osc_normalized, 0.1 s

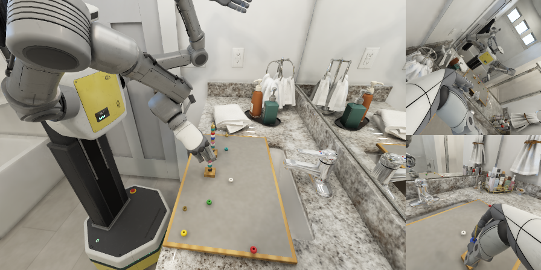R 604 -120 94, 38 28 -88, 64 -77 3, 3, tips 17 37 122, 18 65 124, 7 47 72, -10 44 64. L 609 230 551, 50 -85 -19, -77 -53 35, 104, tips 9 10 133, 25 -112 135, 7 -113 135, -11 -113 131. Base. Camera 717 -609 512, -23 80 -55, 97 26 -2

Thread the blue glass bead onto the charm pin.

[-0.002, -0.001, -0.002, 0.000, 0.000, 0.000, 0.92, 0.000, 0.000, 0.000, 0.000, 0.000, 0.000, 0.000, 0.000, 0.000, 0.000, 0.000, 0.000, 0.000, 0.000, 0.000, 0.000, 0.000, 0.000, -1.00, 0.000, 0.000, 0.000, 0.000, 0.000, 0.000, 0.000, 0.000, 0.000, 0.000, 0.000, 0.000, 0.000, 0.000, 0.000]
